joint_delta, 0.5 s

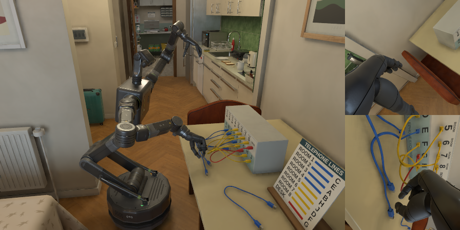R joints 97 77 -97 128 28 -66 25, 503 -378 846, 32 -61 -73, 89 46 0, 1, tips 16 35 123, 16 59 124, 6 44 73, -10 41 65, -21 39 58. L joints 155 52 -83 87 101 -112 38, 399 299 1266, 0 0 -100, -100 0 0, 96, tips 15 12 123, 21 -106 124, 4 -106 125, -13 -107 122, -28 -104 102. Torso joints 177. Base. Camera 517 -1451 1557, -14 90 -40, 99 15 -2

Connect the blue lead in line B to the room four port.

R474422456444396482549508t499494502i498506502m500500501r500500501l500500502 L499501500502500501501500 T501 B500500500
